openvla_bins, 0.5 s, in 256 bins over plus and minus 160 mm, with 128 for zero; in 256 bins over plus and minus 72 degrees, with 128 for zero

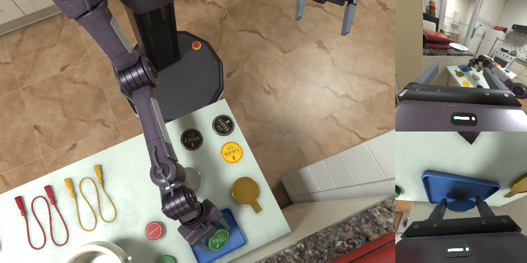R 50 293 877, 44 61 66, 70 -70 18, 70. L 295 -258 742, -22 96 -17, -96 -25 -14, 110. Camera 1713, 0 -25 -97

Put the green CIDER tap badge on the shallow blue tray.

123 125 137 155 101 135 150 128 129 128 128 128 128 255
